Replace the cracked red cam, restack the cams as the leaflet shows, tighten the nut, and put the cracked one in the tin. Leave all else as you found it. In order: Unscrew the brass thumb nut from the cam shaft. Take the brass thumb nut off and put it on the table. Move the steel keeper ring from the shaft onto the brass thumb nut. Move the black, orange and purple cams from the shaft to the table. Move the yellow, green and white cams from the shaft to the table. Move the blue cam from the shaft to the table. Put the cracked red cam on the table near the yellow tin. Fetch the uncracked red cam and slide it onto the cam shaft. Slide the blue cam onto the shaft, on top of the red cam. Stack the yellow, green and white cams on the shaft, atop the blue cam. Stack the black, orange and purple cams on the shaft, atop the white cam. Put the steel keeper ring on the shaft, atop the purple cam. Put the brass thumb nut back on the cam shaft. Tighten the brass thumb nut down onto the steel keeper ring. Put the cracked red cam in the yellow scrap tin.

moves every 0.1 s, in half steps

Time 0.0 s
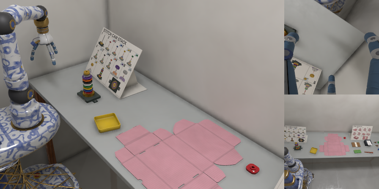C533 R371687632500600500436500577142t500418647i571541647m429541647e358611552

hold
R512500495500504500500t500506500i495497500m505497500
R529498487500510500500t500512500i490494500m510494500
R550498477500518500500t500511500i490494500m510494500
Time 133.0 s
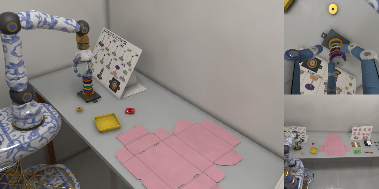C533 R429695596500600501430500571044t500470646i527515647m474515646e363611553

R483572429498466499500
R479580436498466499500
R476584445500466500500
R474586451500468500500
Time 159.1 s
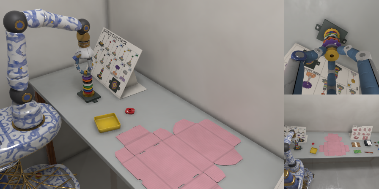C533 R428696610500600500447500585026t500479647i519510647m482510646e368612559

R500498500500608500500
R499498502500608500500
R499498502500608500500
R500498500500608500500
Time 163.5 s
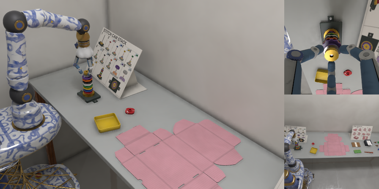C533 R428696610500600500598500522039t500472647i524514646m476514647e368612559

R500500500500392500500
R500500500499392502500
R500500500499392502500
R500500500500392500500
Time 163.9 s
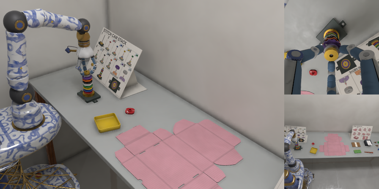C533 R428696610499600500549500587039t500472647i524514646m476514647e368612559

R500500500500392500500
R500500500500394500500
R500500500500392500500
R501498498500392500500
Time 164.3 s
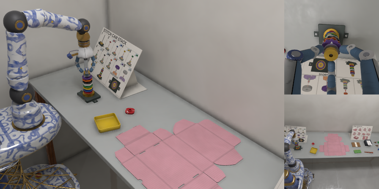C533 R428696610500600500468500595039t500472647i524514646m476514647e368612559

R501498498500392500500t500504499i498499500m503499499
R500500500500392500500t500506499i496498500m505497499
R500500500500400500500t500506500m505498500
R502500501500438500500t500505500i496497500m504498500
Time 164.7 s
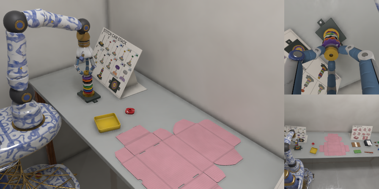C533 R428696610500600500410500543031t500477647i521513646m480512646e368612559

R500500500500486500500t500499500i496497500m504498500
R500500500500538500500i496497500m499500500
R500500500501578498500t500506498i495497498m505497498
R500500500501594498500t500514495i486493493m514491493
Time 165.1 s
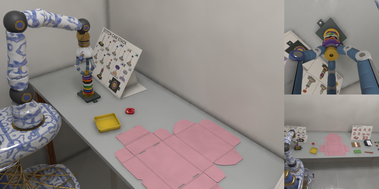C533 R428696610500600500421500561029t500477647i519510647m481511647e368612559

R500498500500598500500t500520491i478489486m523487486
R499498502500598500500t500520490i477488485m524486485
R499498502500598500500i477488486m523486486
R500498500500598500500t500519491
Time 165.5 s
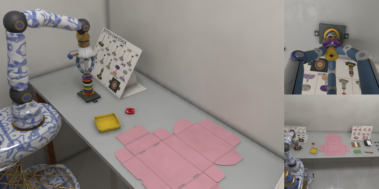C533 R428696610500600500484500599025t500479646i518509646m482511646e368612559

R500498500500596500500
R500498500500598500500
R500498500500598500500
R500498500500598500500
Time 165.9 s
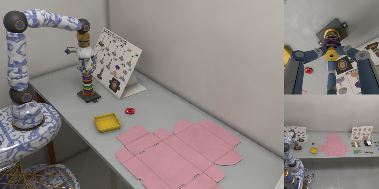C533 R428696610500600500556500583025t500480646i518509646m482511646e369612559

R500498500501598498500
R500498500501598498500
R500498500502596501500
R500498500502596501500
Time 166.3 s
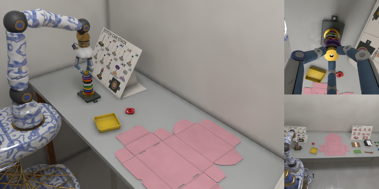C533 R428696610500600500595500532025t500480646i518509646m482511646e369612559

R500498500500598500500i477490487
R500498500500596500500
R500498500500598500500
R500498500501598498500
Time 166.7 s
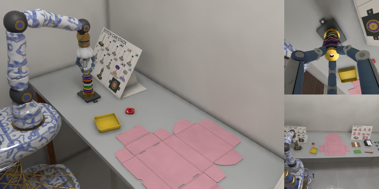C533 R428696610499600500587501450025t500480646i519509646m483512646e369612559

R500498500499590498500
R500498500500556500500i475493487m520481487
R500498500500520500500i474497487m517477486
Ri473499487m516475486
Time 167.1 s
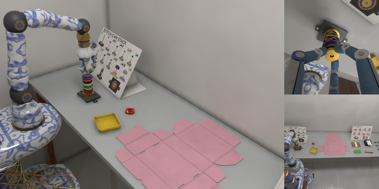C533 R428696610500600500558500418025t500481646i520504645m486517646e369612559

hold
R499498498500508500500i472501487m515474486
R499498498500546500500
R498498499500580500500i472502487m514473486
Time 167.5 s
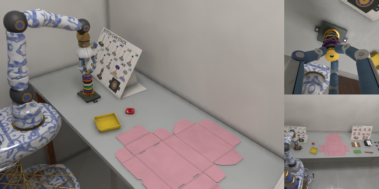C533 R428696610500600500545500411025t500480646i520504645m486517646e368612559

R498498499500560500500t501518491i472503487m514472486
R499498498500524500500
hold
hold
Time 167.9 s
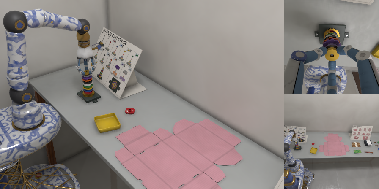C533 R428696610500600500520500402025t500480646i518510646m483511646e368612559

Rt501514493i481493491m516486490
Rt500505498i493499497m505494497
Rt500499500i501500500m500501500
Rt500499500i500501500m498500500
Rt500499500i500502500m498500500
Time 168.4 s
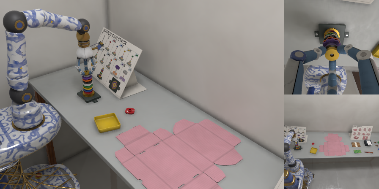C533 R428696610500600500520500402028t500478646i521510646m482513646e368612559

Rt500498500i501502500m497500500
Rt500494500i504504500m495502500
Rt500487500i510507500m490505500
Rt500484500i513509500m486507500
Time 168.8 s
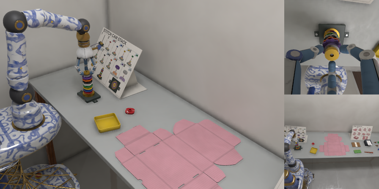C533 R428696610500600500519500402045t500469647i527515646m475516646e368612559

Ri511506500
hold
hold
R500484500
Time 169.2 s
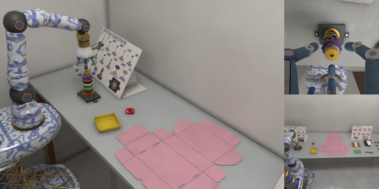C533 R428695610500600500519500402064t500460647i535520646m466520646e368612559

R502470499500498500500m499500500
R514472487500494500500
R529480473500486500500
R550492454500476500500
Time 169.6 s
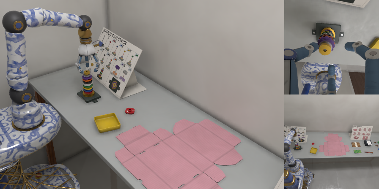C533 R433690606500600500528500404065t500460647i535520646m465520646e368612558

R569504441500470500500
R578516437500466500500
R582528440498464499500
R582538444498464499500
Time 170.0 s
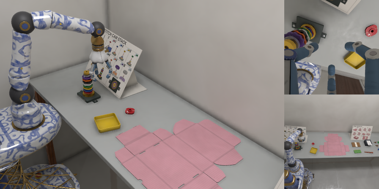C533 R448693594499600500549501413065t500460647i535520646m465520646e376613561

R581546448500464500500
R580552452501466498500e564520524
R581558456499464498500
R577564462499464498500
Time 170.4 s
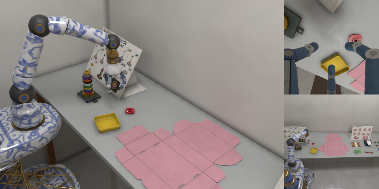C533 R466705583499600500571501429065t500460647i535520646m465520646e391618566

R577568464501466498500
R573568469501466498500
R568568474501466498500
R553556482501472496500
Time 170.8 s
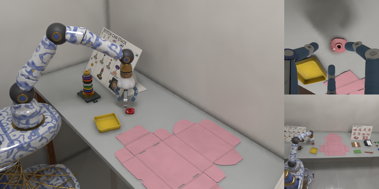C533 R484722575499600500588501453065t500460647i535520646m465520646e408627567

R534540489501482496500
R516520496501492498500
R506506500
hold
hold
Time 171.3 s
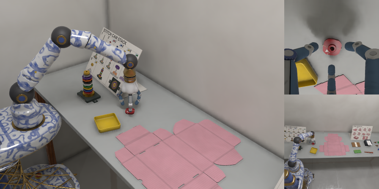C533 R487726574500600500591501458065t500460647i535520646m465520646e413631567

R499518502
R501536502
R504536501
R500524500
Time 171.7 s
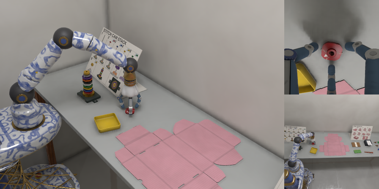C533 R488731575500600500591501458065t500460647i535520646m465520646e416632567

R500512500
R500504500
Ri500501500
R500500500500498500500
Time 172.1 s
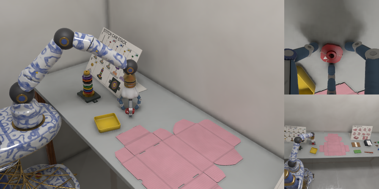C533 R488733575500600500591500458064t500460647i535520646m465520646e416633567

hold
hold
Ri500501501
Rm500501501
R500502500
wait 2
Rt500505500i495498500m505497500
R500504500
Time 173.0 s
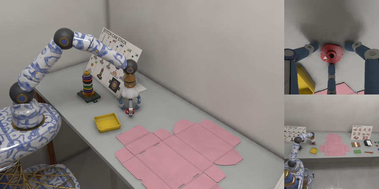C533 R488733575500600500591500458064t500460647i535520647m465520647e416633567

Rt500505500i495497500
Rt500505500i495497500m505497500
Rt500505500i495497500m505497500
Rt500505500i495497500m505497500
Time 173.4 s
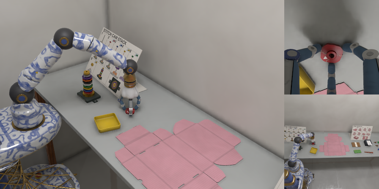C533 R488733574500600500591500458054t500467647i531518647m469518647e416633567

Rt500505500i495497500m505497500
Rt500501500i495497500m505497500
Rt500503499i495497498m505497498
Rt500506498i492495497m508495497
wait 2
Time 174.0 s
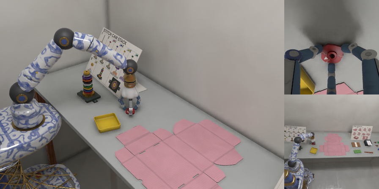C533 R488733575500600500591500458047t500470647i528516647m472516647e416633567

R500496500i493496498m507496498
R500484500
R493474494
R480472484
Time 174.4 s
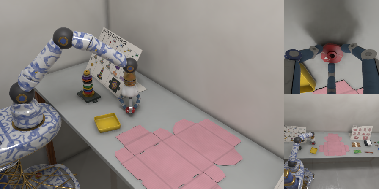C533 R487730574500600500591500459047t500470647i528516647m472516647e414631567

R464472467
R446472449
R434476440
R429480436499498502500
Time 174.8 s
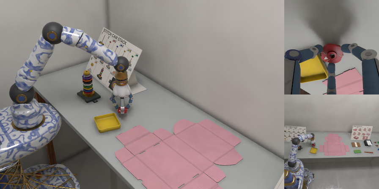C533 R476724564501600501591500458047t500470647i528516647m472516647e404623562

R429486436
R430490439
R439494445
R453498460
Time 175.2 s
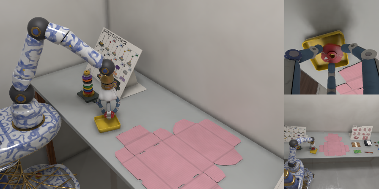C533 R461722550500600501591500459047t500470647i528516647m472516647e392617556

R472502475
hold
hold
hold
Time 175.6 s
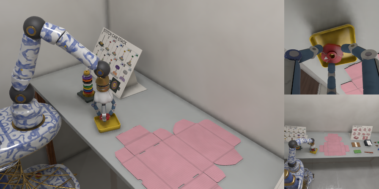C533 R458722547500600500591500459047t500470647i528516647m472516647e390616555

R504512501500498500500
R506526502500496500500
R506534502
R502534501
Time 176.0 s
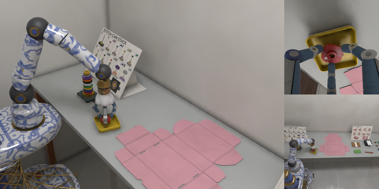C533 R459727548499600500592501461047t500470647i528516647m472516647e393617556

R500528500
R500520500
R500510500
hold
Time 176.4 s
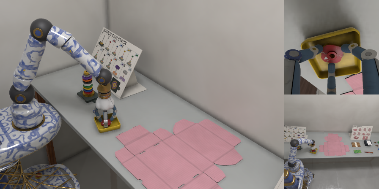C533 R459732548500600500592501461047t500470647i528516647m472516647e396618556

hold
Rt500504499i495497499m505497499
Rt500501500i498499500m502499500
Rt500499500i501500500m499500500
Rt500499500i501501500m499501500
Rt500498500i502501500m498501500
R500498500t500498500i502501500m498501500
R500488500t500497500i503501500m498501500
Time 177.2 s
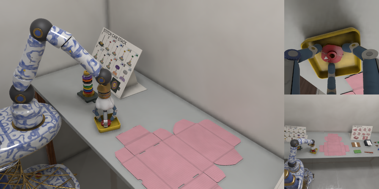C533 R459731548500600500592500461053t500467647i530517647m469517647e396618556

R500476500t500497500i501501500m499500500
R500460500
R498446499t500497500i501501500m499501500
R489430501t500493500i506504500m495504500
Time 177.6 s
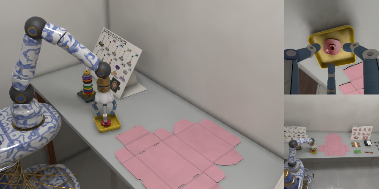C533 R458721548500600500592500461057t500464647i531518647m468518647e391616555

R479422500t500490500i508505500m492505500
R467418499
R461420499
R465434498
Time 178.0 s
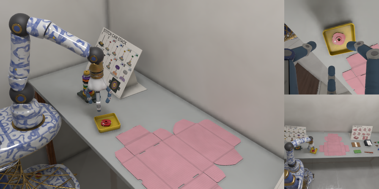C533 R451703547501600500592499461074t500455647i539522647m461522647e376612553

R475456499
R490478499
hold
hold
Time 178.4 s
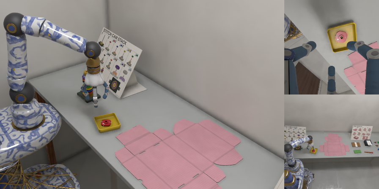C533 R449699547500600500592500461074t500455647i539523647m461522647e371612552

hold
hold
hold
hold
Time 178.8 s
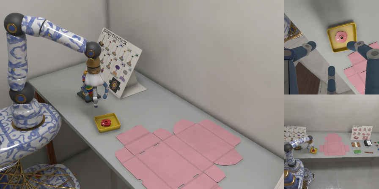C533 R449699547500600500592500461074t500455647i539523647m461522647e372612552

hold
hold
hold
hold
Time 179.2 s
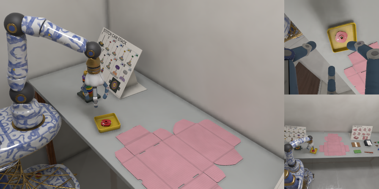C533 R449699547500600500592500461074t500455647i539523647m461522647e372612552

done
